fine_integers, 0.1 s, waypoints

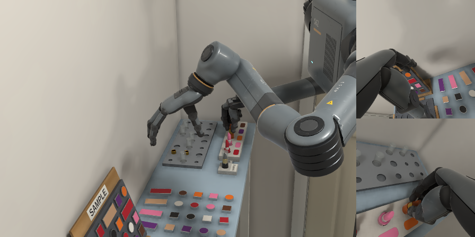R 301 -396 48, 0 0 -100, 40 -91 -1, 8, tips 17 35 123, 25 60 124, 6 60 124, -13 42 57. L 514 75 274, 0 0 -100, -100 0 0, 96, tips 17 13 122, 29 -106 123, 6 -107 125, -18 -107 121. Base. Camera 552 1168 821, -4 -91 -42, -100 6 -4
30146,-39580,4811,-30688,-6482,10,821,1659,3493,12324,2465,5964,12418,560,5965,12439,-1347,4196,5695,51393,7537,27362,22206,-22215,1,9600,1685,1263,12196,2906,-10597,12349,560,-10689,12460,-1799,-10703,12099,0,0,0

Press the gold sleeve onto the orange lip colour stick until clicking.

30146,-39580,4011,-30691,-6490,55,973,1658,3435,12307,2463,6040,12412,560,6065,12439,-1343,4156,5815,51471,7455,27432,22206,-22216,2,9600,1685,1263,12196,2906,-10597,12349,560,-10688,12460,-1799,-10703,12099,-4,-1,-6
